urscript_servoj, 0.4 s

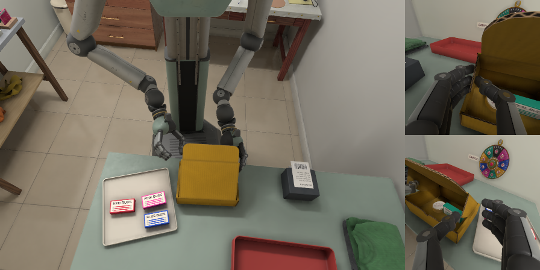R joints 0 35 -70 102 47 -12 98, 465 -84 154, 91 29 -29, 36 -89 26, 41, tips 0 -33 145, 23 26 146, 0 26 146, -23 26 147. L joints -13 9 -34 86 40 2 104, 526 160 117, 97 10 -23, 11 -99 1, 0, tips 0 12 145, 23 -4 146, 0 -6 146, -23 -7 148. Torso joints 922. Base. Camera 883 -53 942, -53 9 -84, 9 99 6
servoj([0.0014, 0.6137, -1.2170, 1.7839, 0.8274, -0.2172, 1.7170]) # right
rq_move(171) # right
set_thumb([0.000, -0.033, 0.145]) # right
set_index([0.023, 0.026, 0.146]) # right
set_middle([0.000, 0.026, 0.146]) # right
set_ring([-0.023, 0.026, 0.147]) # right
servoj([-0.2297, 0.1616, -0.5965, 1.5070, 0.6982, 0.0314, 1.8091]) # left
rq_move(255) # left
set_thumb([0.000, 0.012, 0.145]) # left
set_index([0.023, -0.004, 0.146]) # left
set_middle([0.000, -0.006, 0.146]) # left
set_ring([-0.023, -0.007, 0.148]) # left
set_torso([0.922])
set_base([0.000, 0.000, 0.0000])

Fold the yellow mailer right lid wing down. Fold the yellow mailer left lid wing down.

servoj([0.0040, 0.6674, -1.2503, 1.9546, 0.8847, -0.3581, 1.3360]) # right
rq_move(181) # right
set_thumb([0.000, -0.029, 0.145]) # right
servoj([-0.2285, 0.1604, -0.5960, 1.5037, 0.6981, 0.0340, 1.8115]) # left
set_thumb([0.000, 0.004, 0.141]) # left
set_index([0.023, 0.000, 0.144]) # left
set_middle([0.000, -0.005, 0.146]) # left
set_ring([-0.023, 0.000, 0.145]) # left
set_base([0.000, 0.000, -0.0002])
